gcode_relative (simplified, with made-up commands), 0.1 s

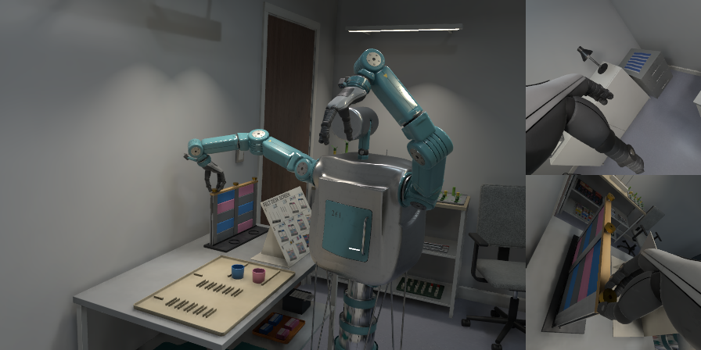R 155 -713 282, 0 1 -100, -99 17 0, 21, tips 16 28 124, 21 65 125, 4 64 125. L 478 184 624, 0 0 -100, -100 0 0, 96, tips 15 12 123, 21 -106 124, 4 -106 125. Base. Camera 1499 912 750, -70 -69 -18, -70 71 4

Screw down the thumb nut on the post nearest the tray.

T1 G91 G1 X0.0 Y0.0 Z0.0 A0.1 B0.0 C3.8 S23.5
T1 M100 (thumb) 0.1 -2.0 0.1
T1 M100 (index) 0.3 1.8 0.2
T1 M100 (middle) -0.2 1.5 0.0
